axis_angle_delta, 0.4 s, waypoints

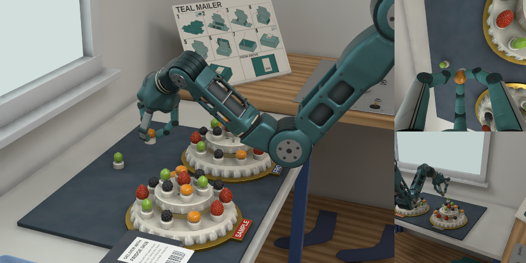R 589 132 124, 34 -9 -94, -90 26 -35, 21, tips 0 -19 152, 16 9 152, -16 9 152. Base. Camera -253 1100 684, 54 -74 -40, -81 -59 1

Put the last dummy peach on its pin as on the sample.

position: -8.7 -8.7 4.4; rotation: -0.11 0.29 0.95 1.7; gripper: 0.6; thumb: 0.0 0.8 -0.4; index: -1.1 -0.6 -0.6; middle: 1.1 -0.6 -0.6
base: 0.0 0.0 0.0
